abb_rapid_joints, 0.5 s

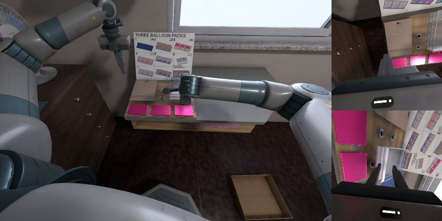R joints 82 12 -91 110 -143 85 -4, 654 94 87, 68 18 -71, 69 18 71, 42. L joints 93 57 -77 94 -87 105 -127, 610 412 185, 0 0 -100, 26 -96 0, 0. Torso joints 583. Base. Head 18 50. Camera 129 26 544, 61 19 -77, 30 -95 0
T_ROB_R: MoveAbsJ [81.9,11.5,-91.3,110.0,-143.4,85.3,-4.5], vmax, fine, tool0;
T_ROB_R: g_MoveTo 42.1;
T_ROB_L: MoveAbsJ [93.0,57.3,-77.5,94.3,-87.3,104.6,-127.2], vmax, fine, tool0;
T_ROB_L: g_MoveTo 0.0;
Set_torso [583.1];
Set_base [0.0,0.0,0.0];
Set_head [17.6,49.8];

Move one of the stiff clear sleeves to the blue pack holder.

T_ROB_R: MoveAbsJ [81.9,11.4,-91.2,109.0,-143.2,84.6,-5.0], vmax, fine, tool0;
T_ROB_R: g_MoveTo 2.1;
Set_base [-0.1,0.1,0.0];
